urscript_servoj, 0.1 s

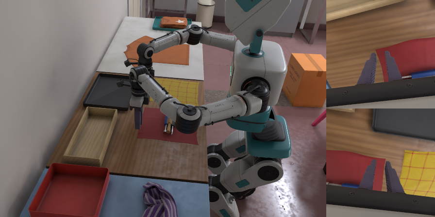R joints 100 -3 -102 53 106 -86 49, 546 23 70, 0 0 -100, 9 -100 0, 24. L joints 88 41 -80 86 87 -99 46, 523 238 70, 0 0 -100, 2 -100 0, 24. Torso joints 226. Base. Camera 247 1343 964, 12 -81 -58, -98 -19 5
servoj([1.7509, -0.0462, -1.7847, 0.9183, 1.8540, -1.5072, 0.8485]) # right
rq_move(207) # right
servoj([1.5309, 0.7188, -1.3924, 1.4968, 1.5269, -1.7224, 0.7951]) # left
rq_move(207) # left
set_torso([0.226])
set_base([0.000, 0.000, 0.0000])

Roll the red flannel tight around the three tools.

servoj([1.7576, -0.0479, -1.8020, 0.9180, 1.8704, -1.4970, 0.8454]) # right
servoj([1.5310, 0.7099, -1.3947, 1.4676, 1.5229, -1.7192, 0.8279]) # left
set_torso([0.228])
set_base([0.000, 0.000, -0.0001])
